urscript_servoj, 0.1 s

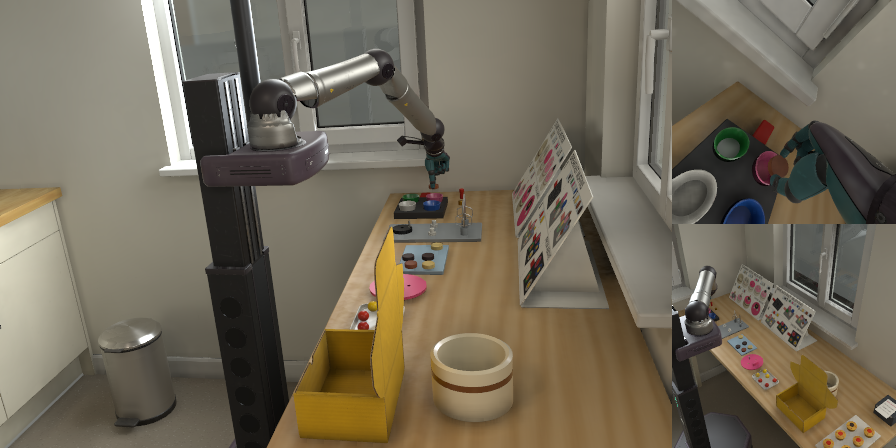R joints -56 84 11 48 33 22 -67, 342 646 88, -1 0 -100, -6 100 0, 16, tips 15 25 125, 15 69 125, 7 44 68, -10 41 61, -22 40 55. Torso joints 911. Base. Camera 692 -1524 719, -30 90 -32, 96 28 -10
servoj([-0.9709, 1.4592, 0.1873, 0.8375, 0.5795, 0.3907, -1.1707])
rq_move(212)
set_thumb([0.015, 0.025, 0.125])
set_index([0.015, 0.069, 0.125])
set_middle([0.007, 0.044, 0.068])
set_ring([-0.010, 0.041, 0.061])
set_little([-0.022, 0.040, 0.055])
set_torso([0.911])
set_base([0.000, 0.000, 0.0000])

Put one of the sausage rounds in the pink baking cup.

servoj([-0.9836, 1.4950, 0.1845, 0.7857, 0.5666, 0.3934, -1.1502])
rq_move(252)
set_thumb([0.016, 0.030, 0.124])
set_index([0.016, 0.065, 0.125])
set_middle([0.007, 0.044, 0.069])
set_little([-0.021, 0.040, 0.055])
set_torso([0.910])
